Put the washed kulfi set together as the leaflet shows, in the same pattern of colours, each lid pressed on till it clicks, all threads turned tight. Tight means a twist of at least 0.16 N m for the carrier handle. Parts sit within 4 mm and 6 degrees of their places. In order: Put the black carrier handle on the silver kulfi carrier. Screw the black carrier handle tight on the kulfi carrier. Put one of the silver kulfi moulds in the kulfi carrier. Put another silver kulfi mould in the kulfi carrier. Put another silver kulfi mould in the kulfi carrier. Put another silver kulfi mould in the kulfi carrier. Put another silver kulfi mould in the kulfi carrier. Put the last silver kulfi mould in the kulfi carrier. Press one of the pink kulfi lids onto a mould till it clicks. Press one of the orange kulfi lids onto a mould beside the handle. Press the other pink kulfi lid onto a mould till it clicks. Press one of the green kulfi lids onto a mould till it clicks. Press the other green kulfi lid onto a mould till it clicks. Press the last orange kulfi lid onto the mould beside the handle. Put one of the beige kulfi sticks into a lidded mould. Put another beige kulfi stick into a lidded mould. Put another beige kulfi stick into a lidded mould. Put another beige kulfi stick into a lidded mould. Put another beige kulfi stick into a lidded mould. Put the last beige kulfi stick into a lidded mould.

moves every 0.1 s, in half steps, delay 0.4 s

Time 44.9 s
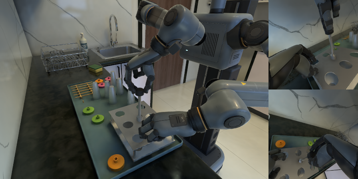C529 R502561359501600500404501528021t515527623i525564625m506564624r486542557e513510444 L512590338462586533592533522021t517472624i525434625m506433624r487460567e640556344

R501498496t499500500i500499500m500499500e504490501
Rt499499500i500501500m500501500e504490501 Lt499505500
R499498496t500498500i500501500m500501500 Lt499505500
R499498496500476500500t500498500i500502500m500502500e488480516
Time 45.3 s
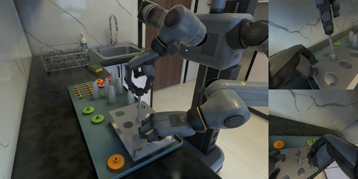C529 R502561360500600500405500530021t516527623i525564625m506564624r486542557e515510442 L512590338462586533592533522021t516472624i525434625m506433624r487460567e640556344

R499500498500434500500t500497500i500502500m500503500
R501500502500406500500t501496500i501506500m500505500r500499504 Lt498506501
R499500502499398498500t501498500m500505499r500498506
R498500501499396498500i500503499m500504500r500498507
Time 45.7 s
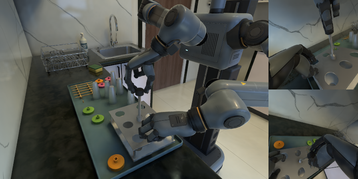C529 R502561359501600500404500528025t515525623i525567625m506566625r486542557e516508442 L512590338462586533592533522022t517472623i525434625m506433624r487460567e641556344

R500500500500396500500t501500500m500501500r500499505
R500500500499396498500r500500504e455514573
R498500501499396498500r500500503
R496500501498398499500 Lt497505501
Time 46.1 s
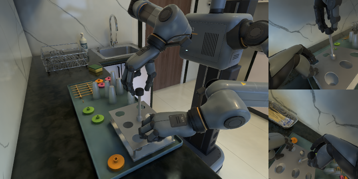C529 R502561359500600501408500460033t516522623i526572625m506571624r487541561e504505455 L512590338462586533592533522022t517472623i525434625m506433624r487460567e641556344

R496500499498404499500
R495500497499410498500
R495500497499412498500e500528485 Lt498505501
R497500497499410498500
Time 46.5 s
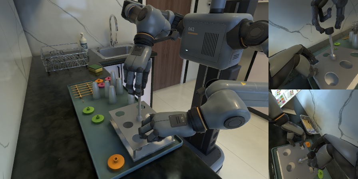C529 R503561360499600501463501407034t516522623i526572624m506572624r487540566e494508470 L512590338461586533592533522022t517472623i525434625m506433624r487460567e641556344

R499500496500404500500e521536442
R499502498502400499500
R499502498502412499500
R499502498502424499500
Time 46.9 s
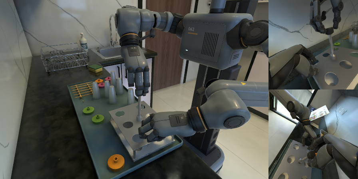C529 R502561360499600501530501405034t516522623i526572624m506572624r487540567e492514472 L512590338462586533592533522022t517472624i525434625m506433624r487460567e641556344

R499500498502432499500
R501502502502456499500
R502502501502482501500
hold
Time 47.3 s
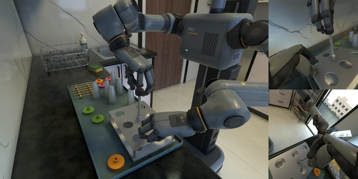C529 R502561360499600500584501445034t516522623i526572624m506572624r487540567e499521457 L512590338462586533592533522022t517472624i525434625m506433624r487460567e641556344

hold
hold
R499502498 Lt498506500
Rt500504500i500496500m500496500
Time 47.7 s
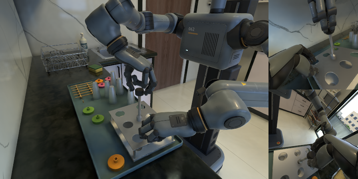C529 R502561360499600500595501470034t516522623i526572624m506572624r487540567e509520445 L512590338462586533592533522021t517472624i525434625m506433624r487460567e640556344

R500504500m500495500
R502504499t500504500i500496500
Rt500504500i500496500m500495500
Rt500499500i500496500m500495500 Lt498505501
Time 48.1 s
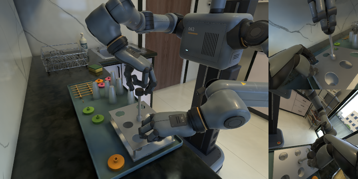C529 R502561360499600500595501470033t516522623i526572624m506572624r487540567e510520445 L512590338462586533592533522022t517472623i525434625m506433624r487460567e641556344

Ri500496500m500495500
R499500498500512500500t501500500i500501500m500499500e484490515
R498500499500540500500t501508499i500499500m500498499r500500499
R496502501499564498500t501516497i500496499m500496498r500500497 Lt498505501
R499502502499580498500t502520495i499491498m500492497e436488589
